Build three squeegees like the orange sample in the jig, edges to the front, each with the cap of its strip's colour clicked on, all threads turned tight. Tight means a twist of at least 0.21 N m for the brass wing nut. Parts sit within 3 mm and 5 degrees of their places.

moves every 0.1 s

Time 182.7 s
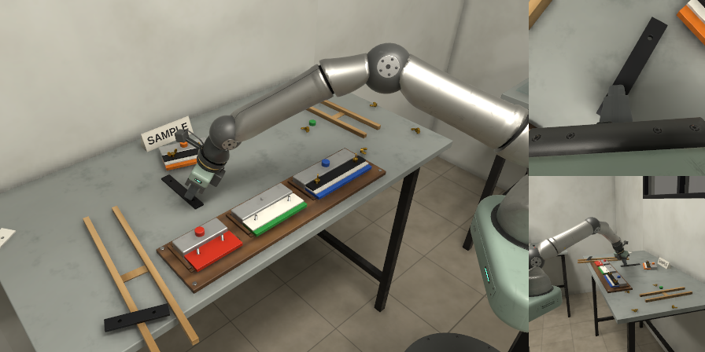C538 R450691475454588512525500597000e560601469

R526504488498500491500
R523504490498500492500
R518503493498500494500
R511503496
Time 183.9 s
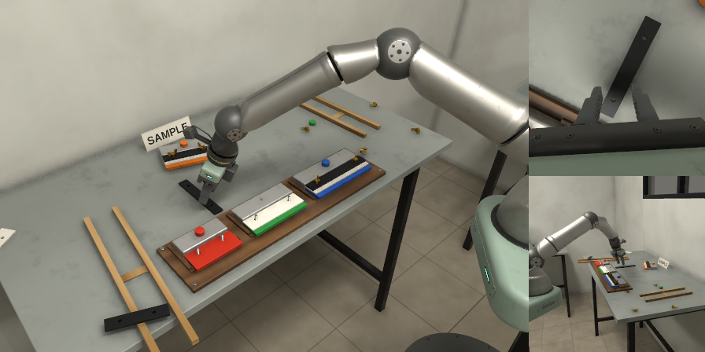C538 R462685471470595511534500594044e563594468

R491478511497524494500e489512488
R490483513496529493500e484523486
R491486512496526494500e484525486
R493489508497520496500e486523488
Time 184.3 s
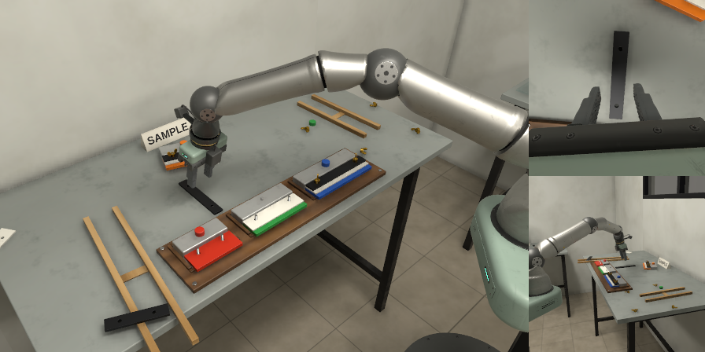C538 R458678476484598514567500574044e557602462

R496492506498514498500
R497496504499509499500
R499498502500504499500
hold
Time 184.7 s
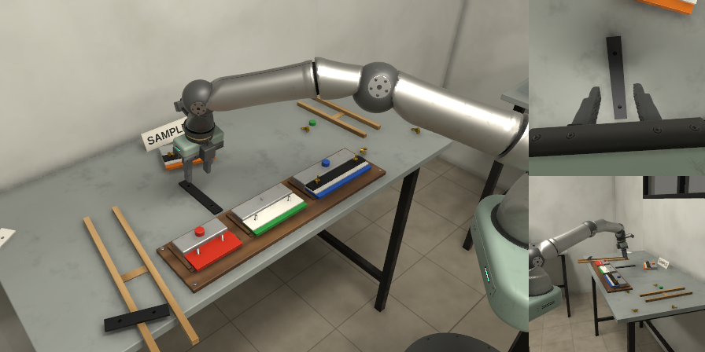C538 R457676477488598515576500565044e554607459

hold
hold
R499506500
R500513500
R500520500
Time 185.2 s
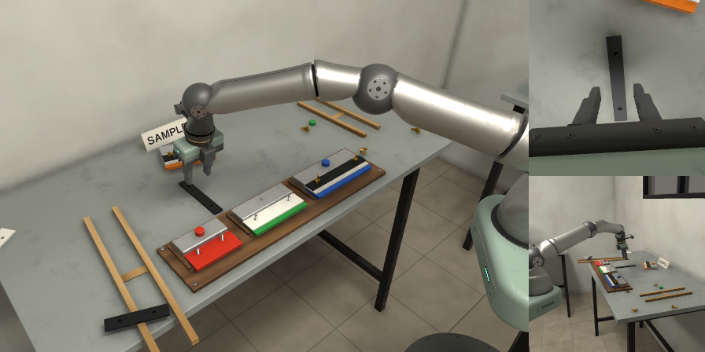C538 R457679477488598515575500566044e553608459

R501524500
R500526500
R500524500
R500519500
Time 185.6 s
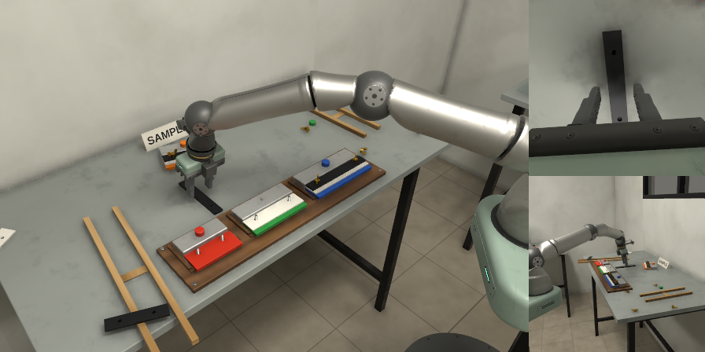C538 R457690477488598515575500566044e552613460

R500512500
R500506500
hold
hold
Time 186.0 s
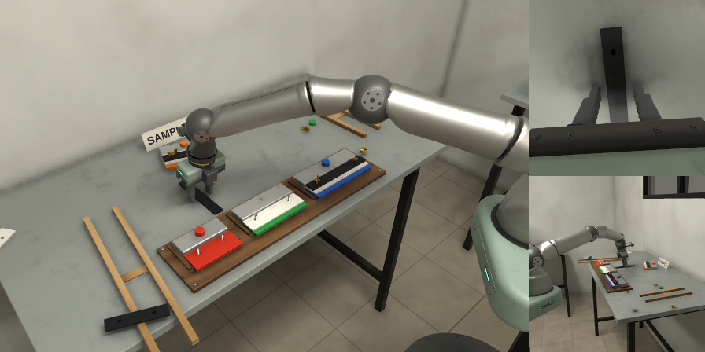C538 R457693477488598515575500566044e552614460

R500500499500500500460
R500500499500500500460
R500500500500500500460
R500499500500500500490
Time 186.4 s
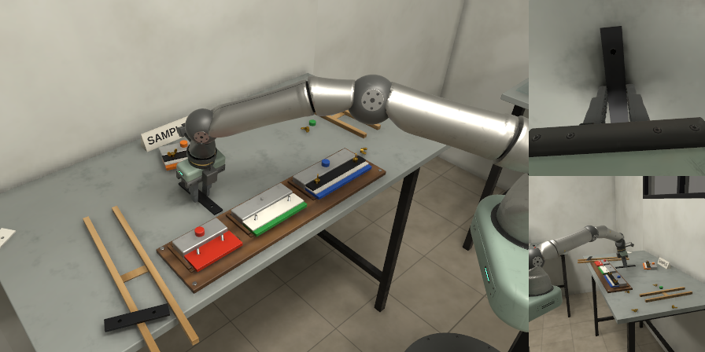C538 R457693477488598515575500566025e552614460

R500499500500500500490
R500500500500500500490
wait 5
R500493500
R501485500500499500500
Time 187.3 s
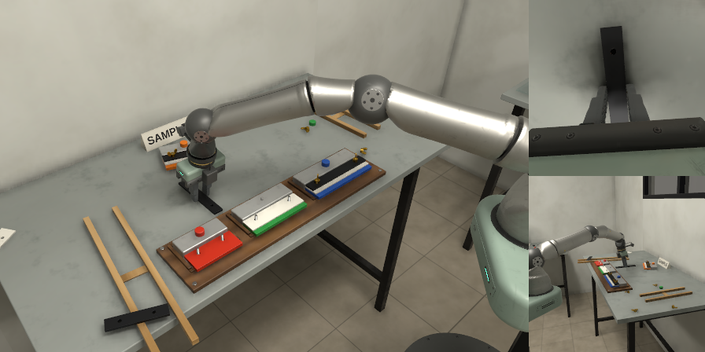C538 R457692477488598515575500566025e552614460

R506474498500495500500
R512468495500488500500
R522474491500479500500
R530485487500471500500e529456523
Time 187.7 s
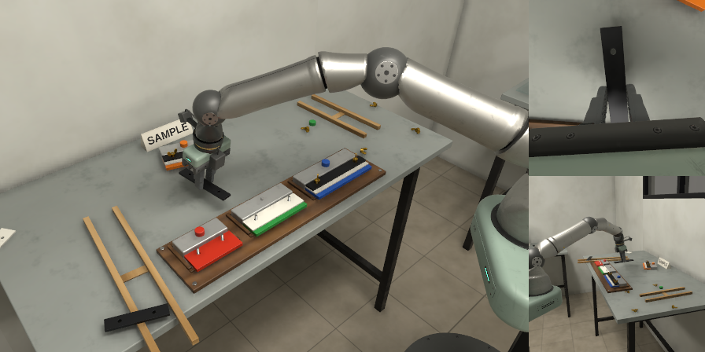C538 R462681474485598512562500579025e559598464

R534491485500467499500
R535494484499465499500
R535496483499465499500
R536495484500465500500
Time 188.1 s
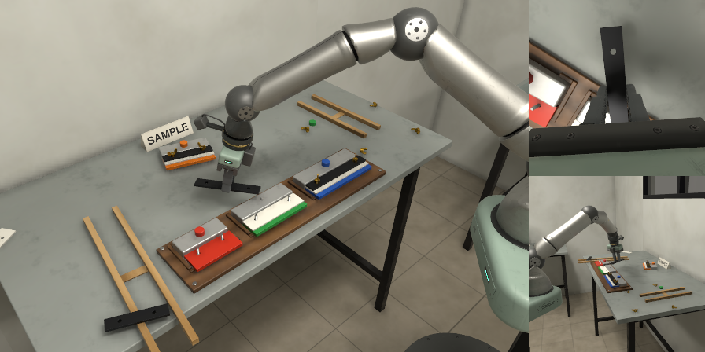C538 R476678468481598504520500598025e572584473

R535495484500465500500e527484521
R535495485500466499500e525490522
R535496485499467499500
R533497486499469499500
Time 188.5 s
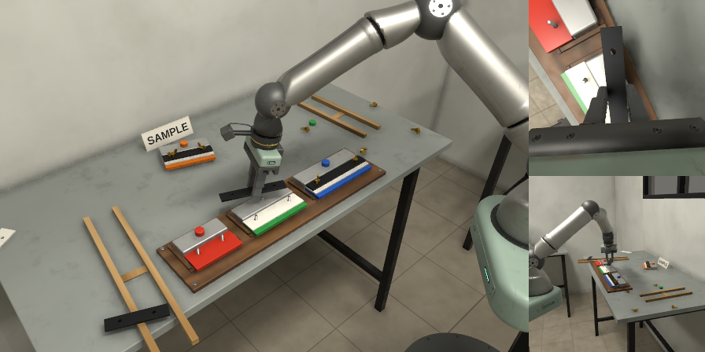C538 R493675460482598493462500592025e584578482

R527501489500474499500
R520506491500480500500
R511510495500489500500
R505511498500496499500
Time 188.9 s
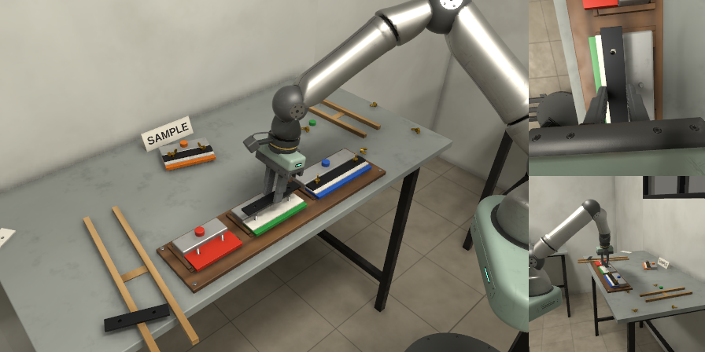C538 R503677457485598488436499577025e588577486

R501507499
hold
hold
hold
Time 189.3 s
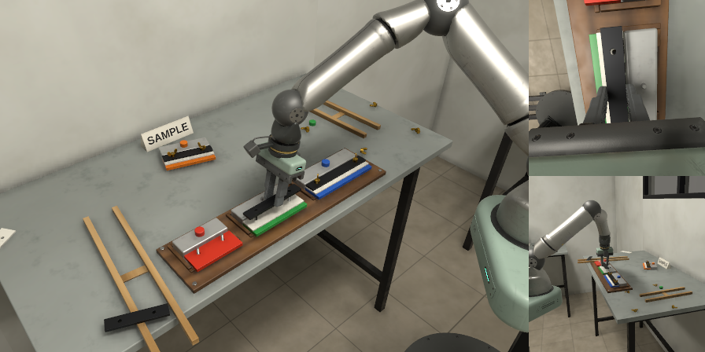C538 R503679456486598488435500576025e587578487

R500504501
R500507501
R500508501
R500507500500500501500
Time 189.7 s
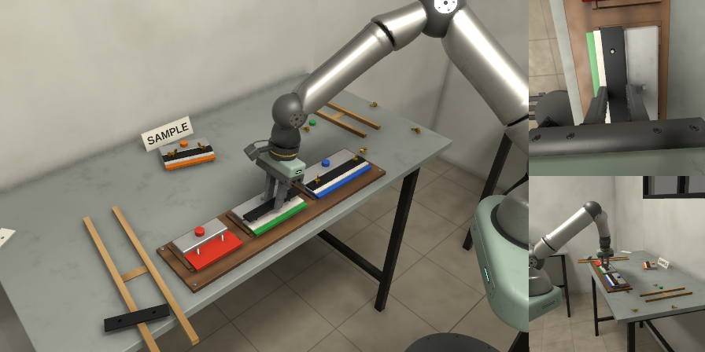C538 R503682457486598488435500576025e587579487

R500506500
R500505500
hold
hold
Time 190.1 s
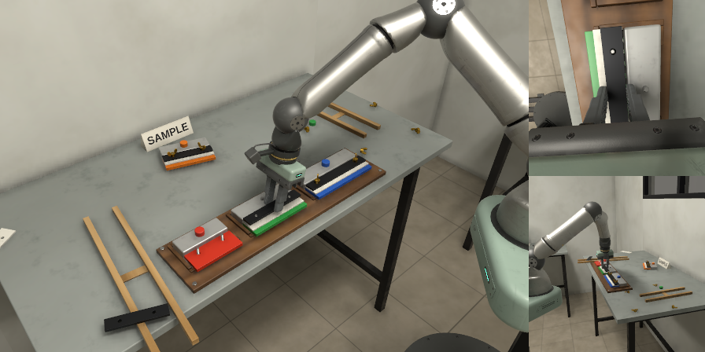C538 R503684457485598488435499576025e586580487

hold
R500500500500500500510
hold
hold
hold
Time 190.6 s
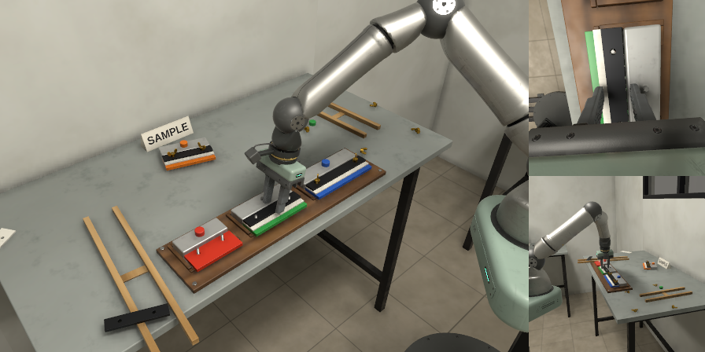C538 R503684457485598488435499576035e586580487

R500496500
R499490499
R492486490499502500509e498498497
R481486477499504501500e488501489
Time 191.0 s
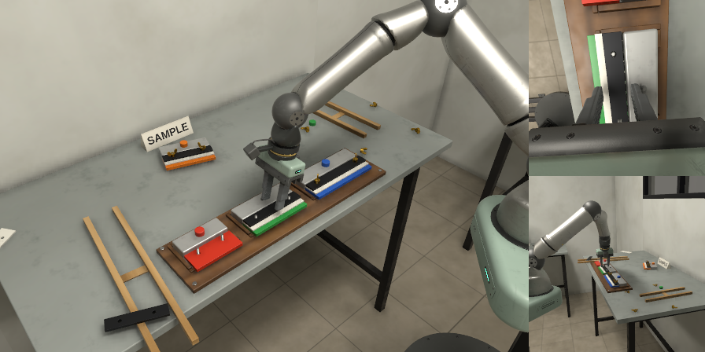C538 R501680455485598488436500577044e586579486

R471491464499506502500
R465496456498507502500
R461499452498507502500
R460500452498508503500
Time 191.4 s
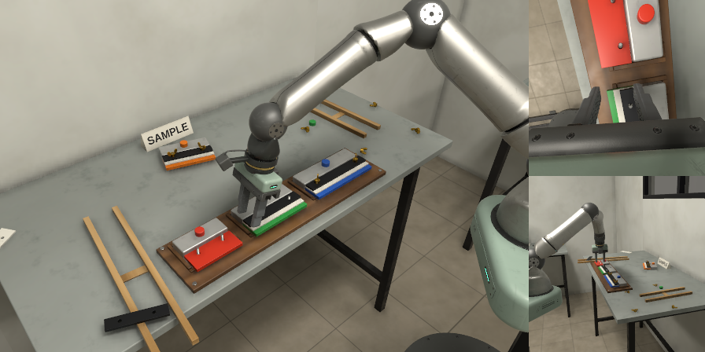C538 R487677437481597487444500583044e574582475

R460499451498508503500e470516466
R460499452499508503500e471519464
R460500452499508503500
R460500451499508504500
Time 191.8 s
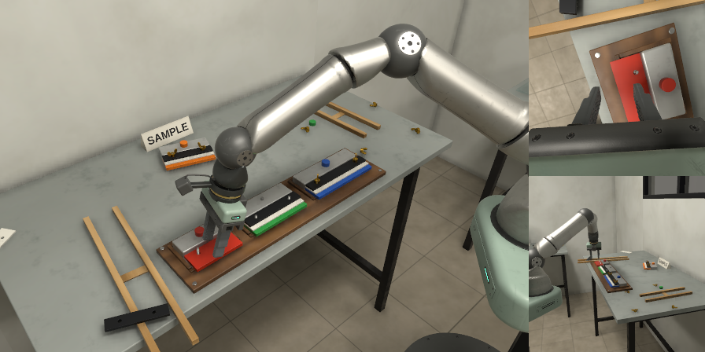C538 R469677415476596487455500589044e561590458

R461499452499508504500
R461499453499508503500
R465499458499507503500
R470500464499505503500
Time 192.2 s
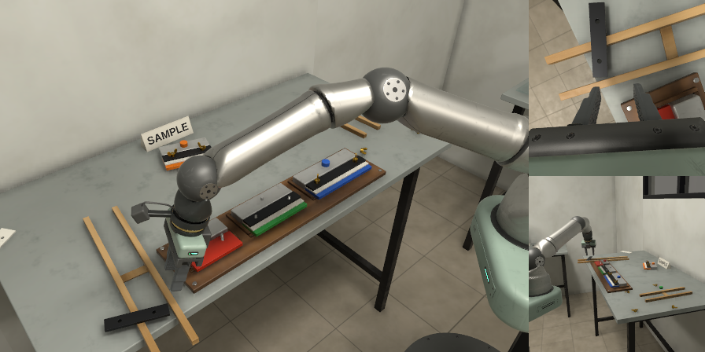C538 R452677395470595489465500594044e551603436

R477500474499504503500
R485500483499503502500
R492499492500502501500
R497500498
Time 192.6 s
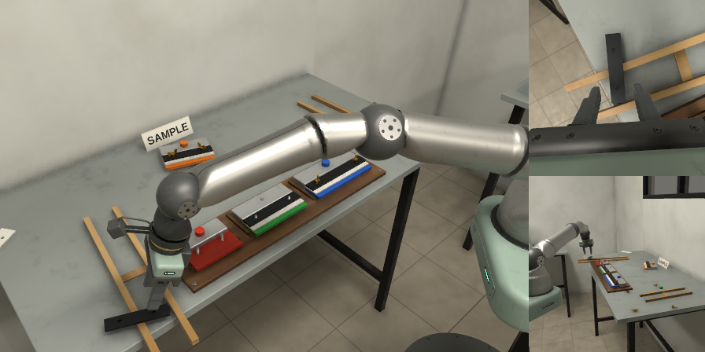C538 R445677386468594490470500595044e548612424

hold
hold
R500500500
R500503500
R499509500
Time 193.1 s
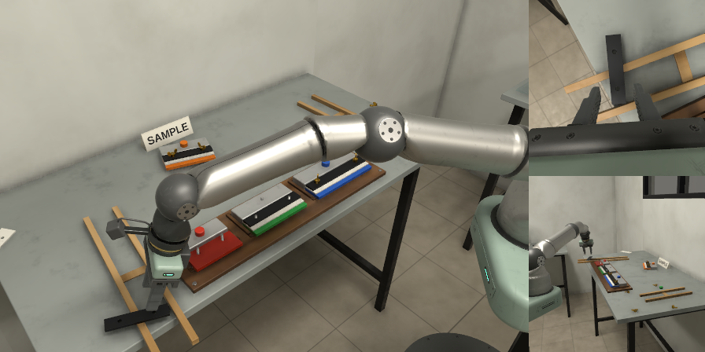C538 R445677386467594490470500595044e548612424

R498518500
R498525499
R499524499
R500517499
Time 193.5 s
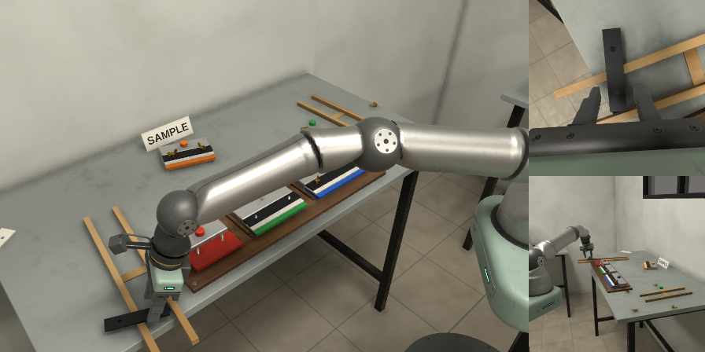C538 R444687386468594490470500595044e547618423

R500510500
hold
hold
R500499500500500500460
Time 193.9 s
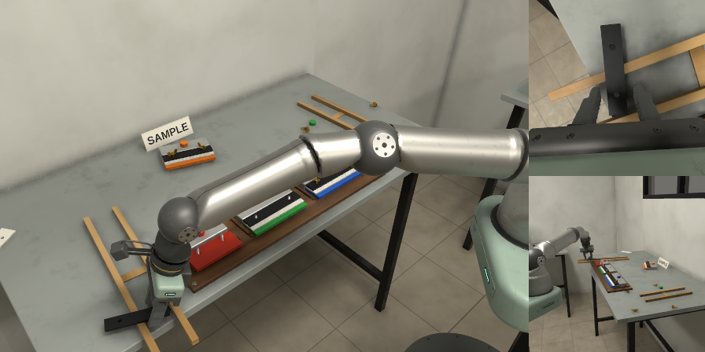C538 R444689386467594490470500595044e547619423

R500500500500500500460
R500500500500500500467
hold
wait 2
R501494500
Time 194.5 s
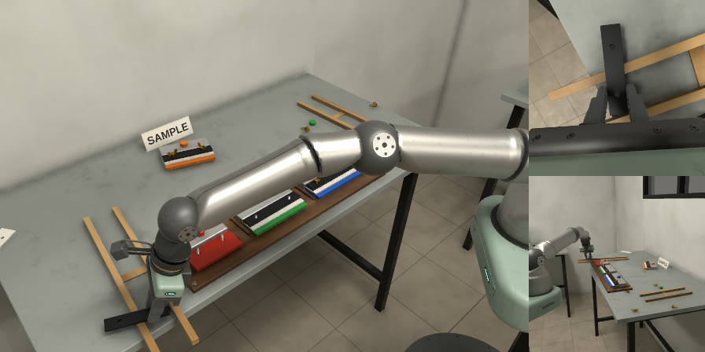C538 R444689386467594490470500595025e547619423

R502487503
R505481515e503480520
R509479529e506471535
R514484543
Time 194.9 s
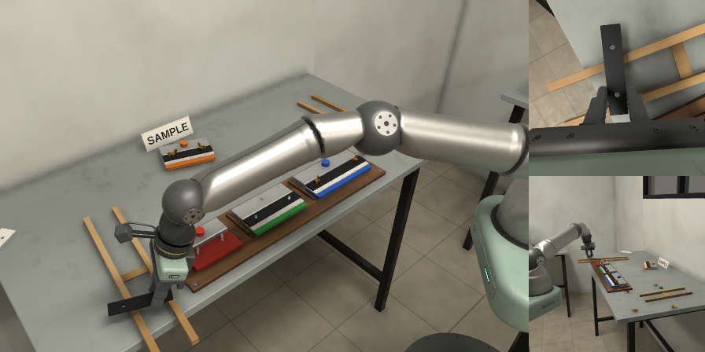C538 R446682393467594490470499595025e548610432

R519490551
R520494556
R520494556
R520494556e519481543
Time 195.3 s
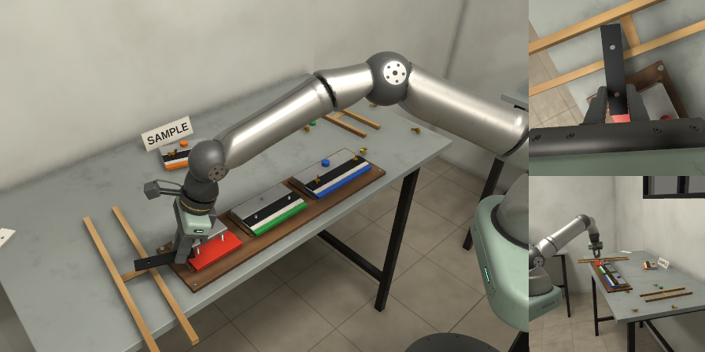C538 R455679416467594490470500595025e556597452

R520494556e521484542
R519494556e522486538
R519493555e523488535
R520494556e524490534
